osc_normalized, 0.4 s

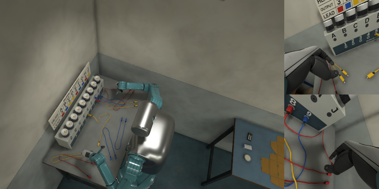R 408 -469 124, -28 -17 -95, 80 -58 -13, 13, tips 15 27 124, 15 67 126, 7 43 74. L 416 186 136, 9 -31 -94, -99 -15 -5, 12, tips 15 -28 124, 15 -66 125, 6 -44 74. Base. Camera 76 561 1726, 6 -55 -83, -94 -31 14

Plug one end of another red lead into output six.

[-0.181, -0.261, -0.138, -0.481, 0.126, 0.402, 0.74, 0.000, 0.000, 0.000, 0.000, 0.000, 0.000, 0.000, 0.000, 0.000, 0.000, 0.000, 0.000, 0.000, 0.000, 0.000, 0.75, 0.000, 0.000, 0.000, 0.000, 0.000, 0.000, 0.000, 0.000, 0.000, 0.000, 0.000, 0.000]
